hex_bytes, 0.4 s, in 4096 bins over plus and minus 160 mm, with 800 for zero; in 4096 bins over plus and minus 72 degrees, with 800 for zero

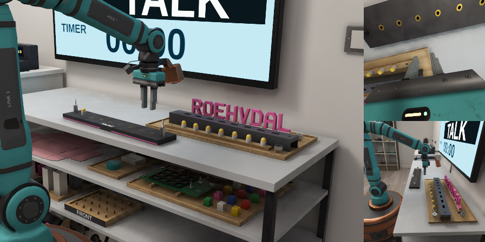R -108 334 1473, -1 100 0, -79 -1 62, 29. Base. Camera 416, 1 25 97, 100 -3 0

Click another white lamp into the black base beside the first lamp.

6C74148458008017F6BB6800800800
